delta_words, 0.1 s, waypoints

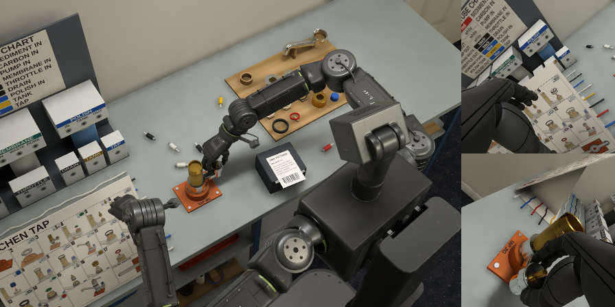R -34 1506 950, 1 100 1, -86 1 -51, 29, tips 13 18 104, 21 60 105, 6 60 105, -8 34 50, -18 33 45. L -226 1296 664, 0 100 0, 65 0 -76, 81, tips 13 10 103, 18 -89 104, 3 -90 105, -11 -90 102, -24 -88 86. Base. Camera 1597, 0 83 55, 100 -1 0

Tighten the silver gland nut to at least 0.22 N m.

R right 0 cw 25 close 14t500503499i499499500m500499499r500500500l500500500 L right 0 B500501500
